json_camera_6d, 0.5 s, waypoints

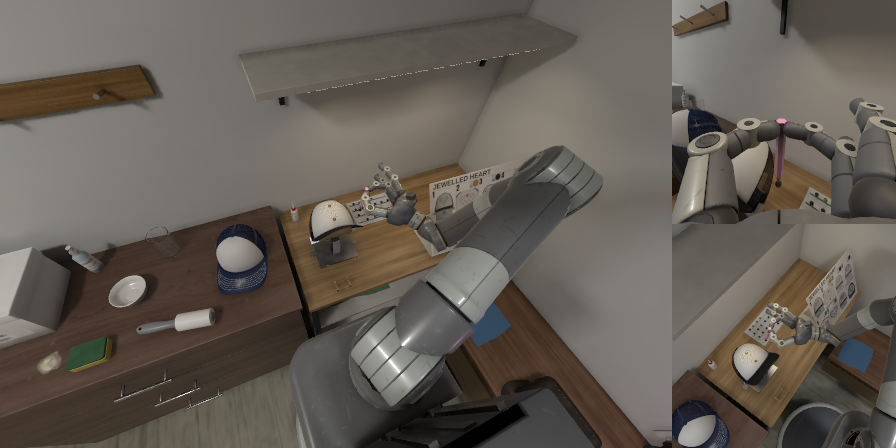R 104 -115 899, -81 -55 22, 58 -67 46, 3, tips 0 -17 158, 30 94 176, 0 9 161, -30 95 177. Camera 1709, 0 -60 -80
{"arm": {"position": [0.104, -0.115, 0.899], "rotation": [0.101, -0.497, -0.862, 0.580, -0.674, 0.457], "gripper": 0.003, "thumb": [0.000, -0.017, 0.158], "index": [0.030, 0.094, 0.176], "middle": [0.000, 0.009, 0.161], "ring": [-0.030, 0.095, 0.177]}}

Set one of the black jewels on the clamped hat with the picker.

{"arm": {"position": [0.051, -0.077, 0.811], "rotation": [0.271, -0.296, -0.916, 0.329, -0.866, 0.377], "gripper": 0.000, "thumb": [0.000, -0.010, 0.155], "index": [0.030, 0.095, 0.176], "middle": [0.000, -0.006, 0.150], "ring": [-0.030, 0.095, 0.177]}}
